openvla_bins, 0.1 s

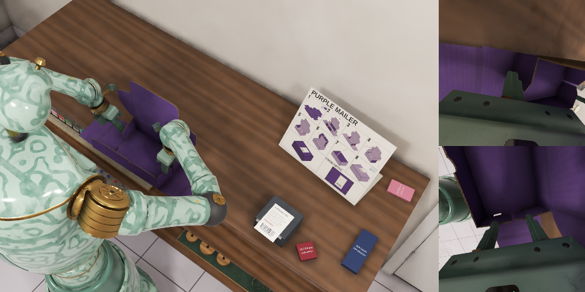R -165 59 1658, -14 46 88, 58 -68 45, 58. L -362 -65 1782, 41 58 70, 73 26 -64, 0. Base. Camera 1493, 2 -56 -83

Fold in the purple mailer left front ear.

128 128 128 128 128 128 136 111 129 125 128 127 130 0 128 128 128
